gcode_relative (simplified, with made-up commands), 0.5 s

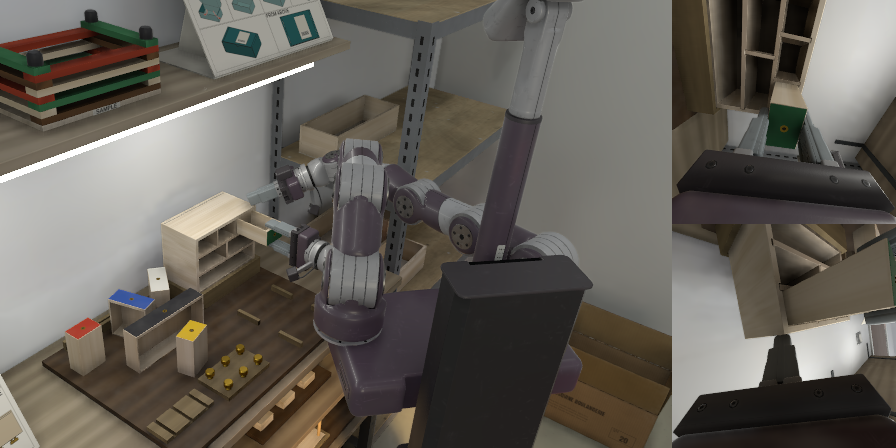R 581 305 235, 1 93 -38, -100 1 0, 0. L 488 269 188, 74 68 0, 0 0 100, 40. Base. Camera -866 490 1042, 83 -23 -51, -22 -97 8

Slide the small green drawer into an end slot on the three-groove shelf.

T1 G91 G1 X0.0 Y0.0 Z0.0 A0.0 B0.0 C0.0 S0.4
T2 G91 G1 X34.8 Y34.2 Z-0.1 A0.0 B0.0 C0.0 S30.4
